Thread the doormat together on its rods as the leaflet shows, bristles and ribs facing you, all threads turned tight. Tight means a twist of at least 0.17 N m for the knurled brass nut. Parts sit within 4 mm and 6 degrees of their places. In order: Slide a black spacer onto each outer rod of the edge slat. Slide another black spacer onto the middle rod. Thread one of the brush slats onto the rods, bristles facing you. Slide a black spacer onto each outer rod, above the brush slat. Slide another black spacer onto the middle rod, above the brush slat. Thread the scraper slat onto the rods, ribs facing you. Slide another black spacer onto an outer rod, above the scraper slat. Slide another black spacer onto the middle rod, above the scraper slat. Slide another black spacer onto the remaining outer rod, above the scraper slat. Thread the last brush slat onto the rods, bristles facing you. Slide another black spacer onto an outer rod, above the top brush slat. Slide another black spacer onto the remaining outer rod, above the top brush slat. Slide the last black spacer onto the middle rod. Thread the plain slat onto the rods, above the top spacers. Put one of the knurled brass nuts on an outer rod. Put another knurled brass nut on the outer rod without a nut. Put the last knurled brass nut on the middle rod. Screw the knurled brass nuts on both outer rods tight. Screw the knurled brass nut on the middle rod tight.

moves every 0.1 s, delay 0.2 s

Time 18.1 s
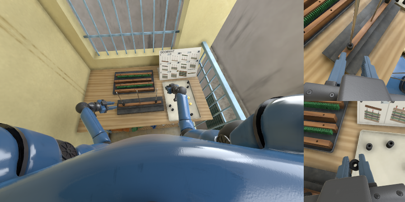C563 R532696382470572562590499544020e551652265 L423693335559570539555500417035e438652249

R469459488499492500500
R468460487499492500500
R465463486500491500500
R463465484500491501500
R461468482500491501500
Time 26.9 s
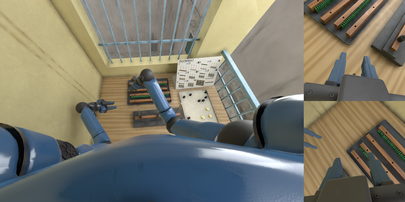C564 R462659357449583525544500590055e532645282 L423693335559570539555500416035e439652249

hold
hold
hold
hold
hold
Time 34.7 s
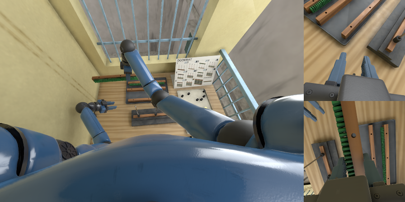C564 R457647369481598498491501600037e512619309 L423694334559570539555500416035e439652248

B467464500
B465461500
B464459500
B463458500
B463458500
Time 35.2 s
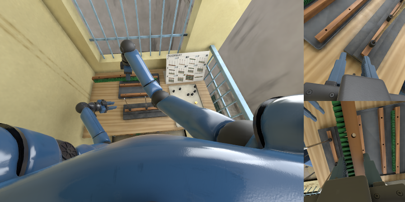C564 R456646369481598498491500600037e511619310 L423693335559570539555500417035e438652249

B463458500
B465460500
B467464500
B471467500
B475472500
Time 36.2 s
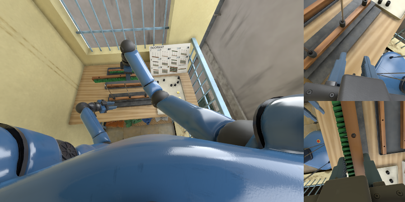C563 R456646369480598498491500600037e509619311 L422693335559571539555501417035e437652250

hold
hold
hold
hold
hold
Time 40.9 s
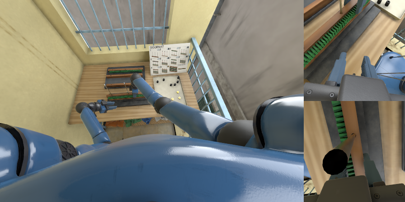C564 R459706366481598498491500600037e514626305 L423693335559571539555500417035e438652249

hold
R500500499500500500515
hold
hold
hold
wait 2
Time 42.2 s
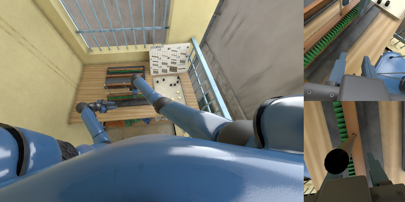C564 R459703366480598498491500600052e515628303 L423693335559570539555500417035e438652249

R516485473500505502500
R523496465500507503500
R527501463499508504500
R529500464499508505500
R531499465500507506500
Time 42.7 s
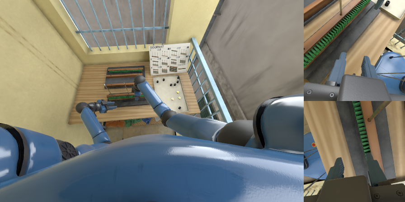C563 R468696352476597501501500600038e528643286 L423693335559570539555500416035e438652249

R531498468500507506500
R528498472500507506500
R523499476500506505500
R517500482500504503500
R511500489500503502500
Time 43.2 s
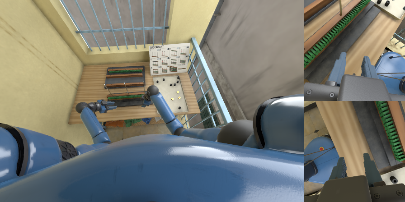C563 R483695336466594505514500599038e544652265 L423693335559570539555500416035e438652249

R505500494
hold
hold
R500500500
hold
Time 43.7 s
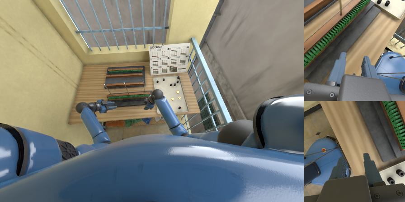C563 R486695332464593506517500599038e547652260 L423693335559570539555500417035e438652249

R500504500e500505500 L500504500e500505500
R500513500e500513500 L500513500e500513500
R500520500e500519500 L500520500e500519500
R500525500e500521499 L500525500e500521500
R500525500e500521499 L500525500e500521500
R500522500e500521500 L500522500e500521500
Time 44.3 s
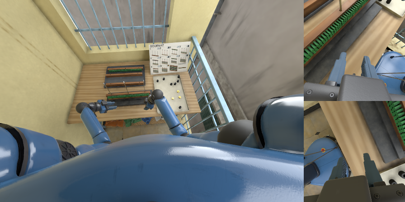C563 R486695333464593506517500599038e547653260 L423694335559570539555500417035e438653249

R500519500e500521500 L500519500e500521500
R500514500e500521501 L500514500e500521500
R500507500e500513501 L500507500e500513500
hold
hold
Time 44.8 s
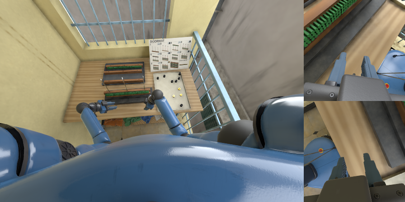C563 R486695333464593506517500599038e547652260 L423693335559570539555500417035e438652249

hold
hold
R510500500500502502500 L510499502
R521501502501504503500 L522498504
R532502503501507504500 L535497506500501500500
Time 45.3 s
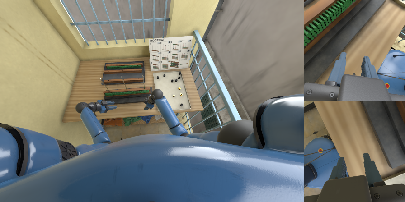C563 R487695333464593506517500599038e547652259 L423693335559570539555500417035e438652249

R541502504501509506500 L544495508
R547503504502510507500 L550496509
R548504505503510507500 L552498510500501500500
R548503506503511506500 L552499510
R549503506503511506500 L552500511
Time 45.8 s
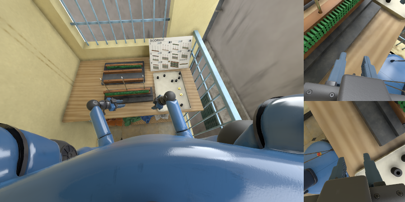C563 R508696335456588515532500595038e552653248 L445692339559571538554500416035e443653243

R550503506503511506500 L553501510
R550504505503511506500 L553502510500501499500
R550503505504511506500 L553503510
R550503506504511505500 L552504510
R550503506504511505500 L552505511501501500500
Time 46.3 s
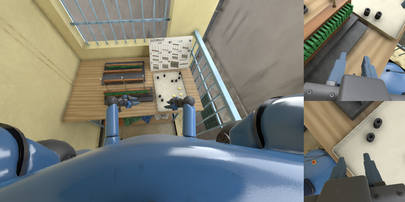C563 R535698338449581530551500586038e549652242 L475692345560571537553500415035e444653244

R550503506504511505500 L553505511
R545503506504509504500 L553505511
R538503505503508503500 L551506510500501500500
R527502504502506502500 L546507509
R518501503502504502500 L538506508
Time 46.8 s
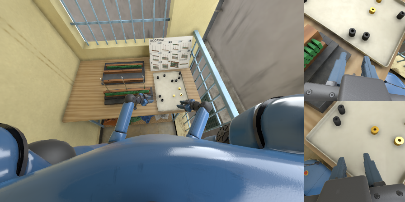C563 R561699340449573545566500575038e548653247 L504695351560571537552500414035e448652253

R509500501 L527505506
L517505504500501500500
L508503501
hold
hold
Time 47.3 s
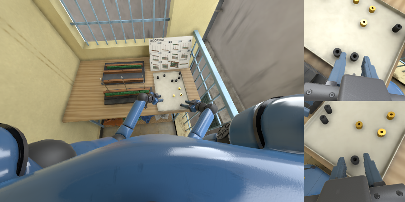C563 R568699341449571550570500572038e549653249 L519699354561571536551500414035e452651259

hold
R497508502 L504508502
R493516505 L509516504
R493518506 L510519505
R494517505 L508518505
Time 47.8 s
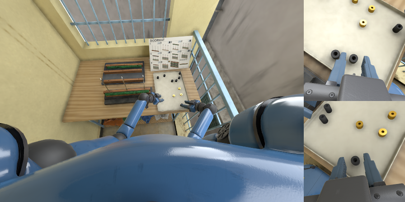C563 R566703343449571549570500572038e549653249 L522702355561571536550500414035e453650262

R496514504 L506514503
R497509502 L504509502
R498504501 L502504501
hold
hold
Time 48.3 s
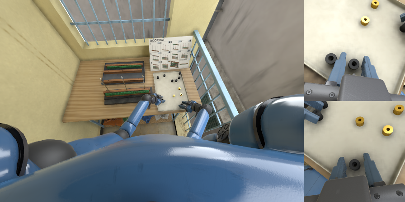C563 R564709344449571549570500572038e550653250 L525709356561571536550500414035e455649265

R500500500500500500462 L499500500500500500465
hold
hold
hold
R500499499
hold
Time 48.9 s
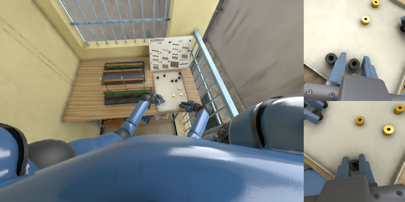C563 R564709345449571549570500572020e550653250 L525709356561571536550500414035e455649265

hold
hold
hold
hold
hold
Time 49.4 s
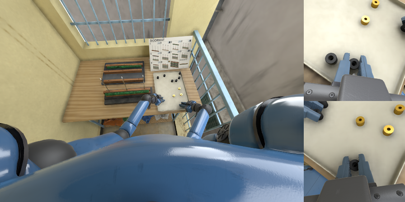C563 R564709344449571549570500572019e550653250 L525709356561571536550500414021e455649265

hold
R499490500 L500489499
R497479501 L496478499500498500500
R487472504 L483471499500494500500
R476468508 L470467500500490499500
R467466510500499500500 L460467500500487499500
R463467511 L454469500500485500500
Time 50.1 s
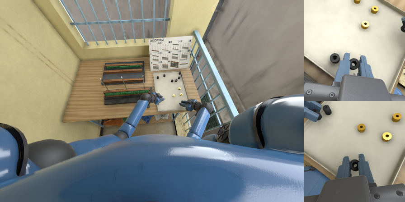C564 R561702345450571549570500571019e549653248 L521701356559571538554500416021e453650261

R462468512500499500500 L452470501500484500500
R462468513500498501500 L452470501500483500500
R462468513 L452470501500483500500
R462468512 L451471502500483500500
R462468511501498500500 L451471502501484500500
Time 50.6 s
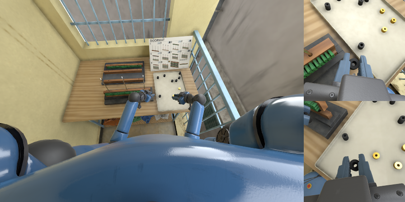C563 R540682352449571548569500573019e550653248 L494682356545571555577500437021e446653247

R462467512 L451471502501484500500
R462467512500498500500 L450471502500483500500
R463466511 L450470503500483500500
R464466511500498501500 L451470503500484500500
R464466511 L450470504500484501500
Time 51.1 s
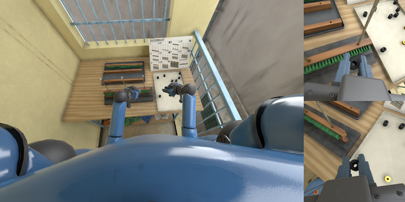C563 R519664359448571547567499575019e551652259 L467666357527570566593500463021e444653244

R464466512500498500500 L450470504500484501500
R463466512 L450470504499484500500
R462468513500499500500 L450470505499484500500
R462471514500499501500 L450471506500484500500
R464478513 L449473508500484500500
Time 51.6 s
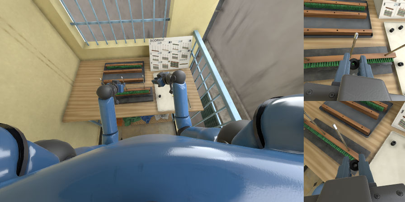C563 R500647365447571546565499576019e546650273 L443651358508570571599500489021e443652249

R469485512500499500500 L450475509499484501500
R477491510 L455481510499486501500
R485496508 L462488511500489500500
R493499504 L472494510500492500500
R498499501 L482498507500495501500
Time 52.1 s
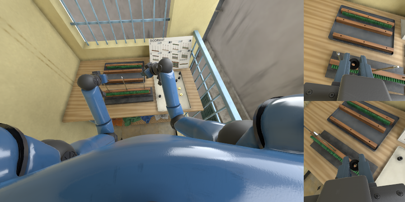C564 R482637372446571545564500577019e537644288 L414637363486571569598500520021e437649266

L492499504500497501500
L498499501
hold
hold
R500503499 L501504500
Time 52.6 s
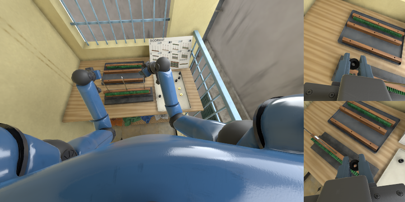C563 R481636373446571545564500577019e536644288 L407636366481571568596500527021e435648269

R500506499 L502507501
R500507500 L501508500
R501507500 L500507500
R501506500 L500506500
R500505500 L500505500
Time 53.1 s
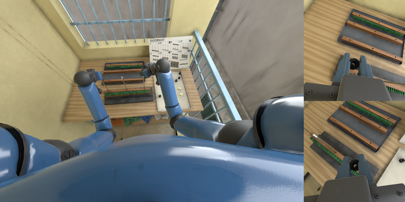C563 R481639372446571545564500577019e537645287 L408639366481571568596500527021e436648268

R500504500 L500503499
hold
hold
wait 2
R500507499 L501507500
R500515500 L501516500
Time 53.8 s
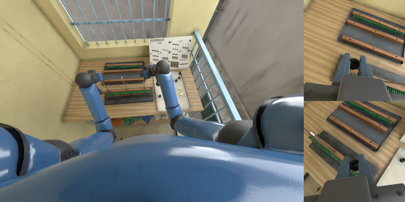C563 R481641373446571545564500577019e537645286 L407641366481571568596500527021e437649266

R500524500 L500524500
R500530500 L500530500
R500534499 L500534500
R500534499 L500535499
R500534500 L500534499
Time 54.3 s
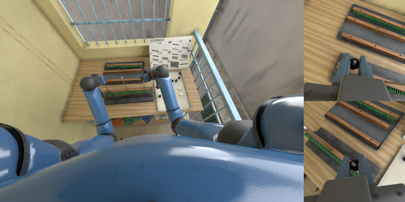C563 R481653373446571545564500577019e540648280 L408653366481571568596500527021e439651259

R500535500 L500534499
R500534500 L500535499
R500534499 L500534500
R500530500 L500530500
R500524500 L500524500
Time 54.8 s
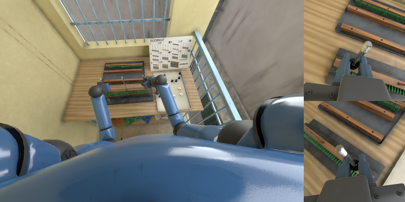C563 R481670373446571545564500577019e542649275 L408670366481571568596500527021e441652253

R501517499 L500517499
R501511499500500500516 L500511499500500499514
R500505500 L500505500
hold
hold
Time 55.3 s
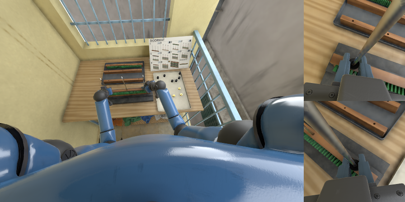C563 R481683372446571545564500577019e543650273 L407682366482571568596499527021e441652250

L500500500
hold
hold
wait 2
R506493495 L502492493
R513486490500499500500 L504483485
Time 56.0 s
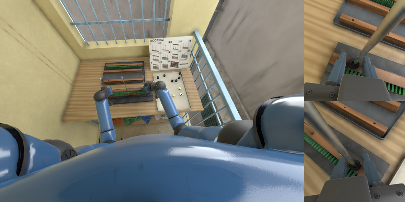C563 R481683372446571545564500577035e543650273 L407683366482571568596499527035e441652250

R525488487501495500500 L501474476499497500500
R537497486500490500503 L495466472497494500517
R542510489500486500500 L485460475496489499500
R543522494500483500500 L476458481495486498500
R542530498499481500500 L469457489495484498500
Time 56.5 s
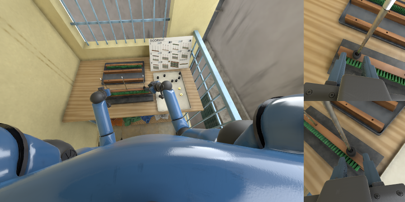C563 R494679367441571539555500583035e548651268 L407670356478573565595500533035e443653246

R540532500500481500500 L467457495495483498500
R535529500500483500500 L466457499495484497500
R529524499500486500500 L467456501496485497500
R521517499500490499500 L471460501496486497500
R514512499500494499500 L476467501497488498500
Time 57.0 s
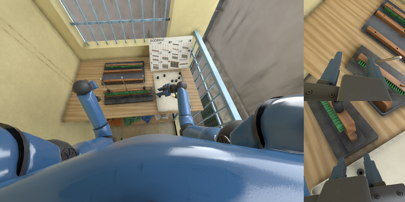C564 R515695365431570518525500597038e553649276 L390646351464579550581500558052e434649266

R507505500500497499500 L482476500498491499500
R502501500 L489484500499494499500
L494491499499497499500
hold
hold
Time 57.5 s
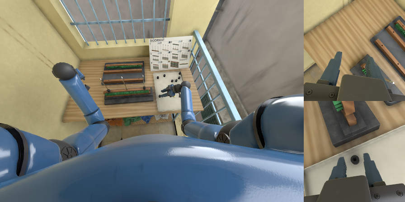C564 R520699365430571512517500599038e554649279 L380632351459582540570500572052e427643279

hold
R496508500
R491516500
R490518500
R492517501
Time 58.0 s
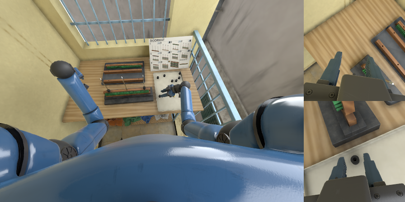C563 R519702365431571512517500599038e553648280 L380632351459582540570500572052e426643279

R494514501
R496509500
R498505500
hold
hold
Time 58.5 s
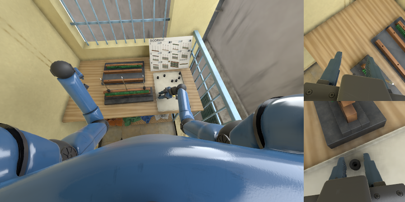C563 R515709366431571512517500599038e553648281 L380632351459582540570500572052e426643279

R500499500500500500462
hold
hold
hold
hold
hold
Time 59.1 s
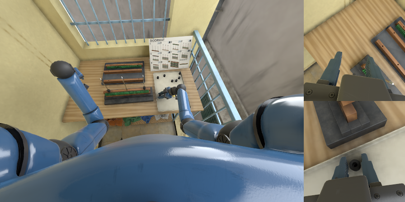C563 R515709366431571512517500599021e553648281 L380632351459582540570500572052e426643279

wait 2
R500490499
R498478499500501500500
R491468496500503501500
R483461492500506501500
R475459489500508501500
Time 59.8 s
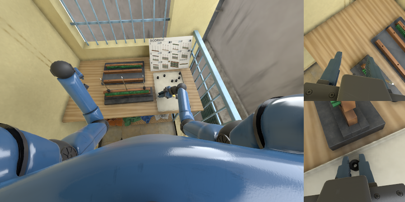C564 R514703365431571513518500598021e552649278 L380632351459582540570500572052e426643279

R470459489500509502500
R466460491501510503500 L500500500
R465461493501511502500
R464461495500511502500
R464462497500510501500
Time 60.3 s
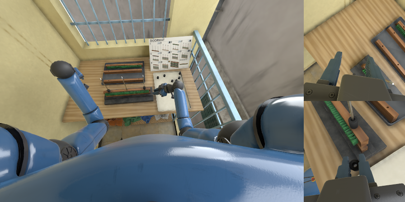C563 R499681360433569525535500594021e549652267 L380632351459582540570500572052e427643279

R463462499500510501500
R463462500500510501500
R463463502500510501500
R462464504500510500500
R462465506500509500500
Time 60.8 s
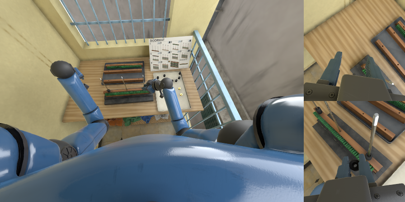C563 R479660360438569538553500585021e543651270 L380632351459582540570500572052e426643279

R462466508500509500500
R461468510499510499500
R460471511499510499500
R463478512499509499500
R468486512499508499500
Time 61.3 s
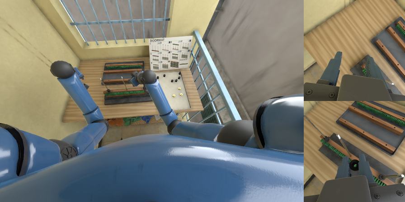C563 R458642364447569549568500573021e527644283 L380632351459582540570500572052e426643279

R477493509500506499500
R485497507500504500500
R493499504
hold
hold
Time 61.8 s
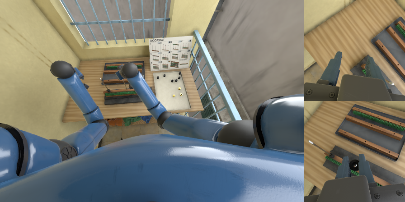C563 R444636369454571554576500565021e517638289 L380632351459582540570500572052e427643279

hold
R499503499
R499506499
R500507500
R500506500
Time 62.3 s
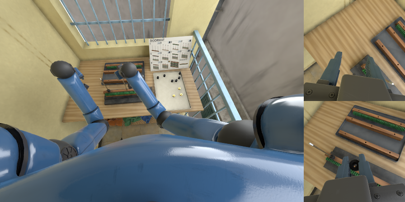C563 R444637369454571554576500565021e517638288 L380632351459582540570500572052e426643279

R500506500
R500506499
hold
R500500500
hold
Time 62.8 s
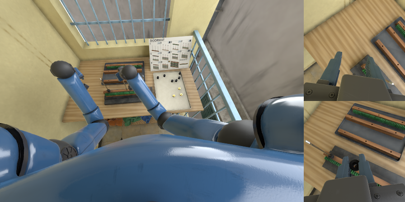C563 R444641369454571554576500565021e518639287 L380632351459582540570500572052e426643279

hold
R500507500
R500516500
R501525499
R501530499
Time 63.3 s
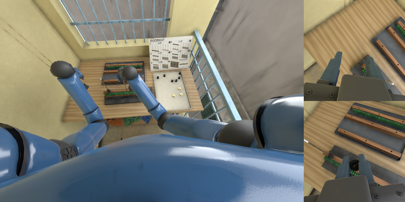C563 R444644369454571554576500565021e519640286 L380632351459582540570500572052e426643279

R500533500
R500534500
R500535500
R500535499
R501534499
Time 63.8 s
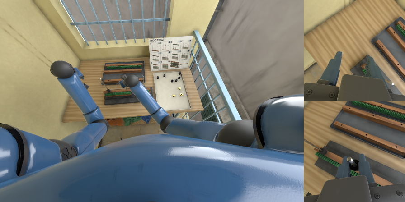C563 R444661369454571554576500565021e523643283 L380632351459582540570500572052e426643279

R501533500
R500530500
R500524499
R500517499
R500511500500500499514
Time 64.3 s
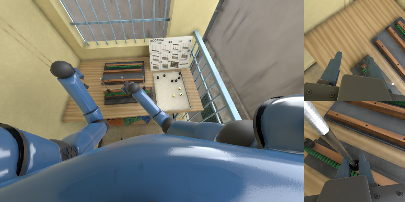C563 R444680369454571554576500565021e525644280 L380632351459582540570500572052e426643279

hold
R500500500
hold
hold
hold
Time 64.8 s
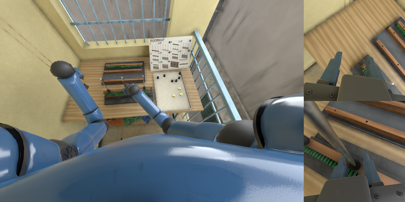C563 R444683369455571554576500565035e525644280 L380632351459582540570500572052e426643279

R505493494
R511484489500501500500
R519476485500503500500
R526469484500505500497
R532466486500508500500
R536464489500511500500
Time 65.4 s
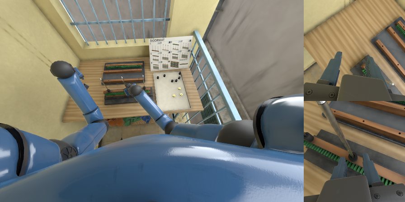C563 R452673363457571555579500562035e531648274 L380632351459582540570500572052e427643279

R539464491500513500500
R540465493500514500500
R540464494500514500500
R540464494500515500500
R541464494500515500500
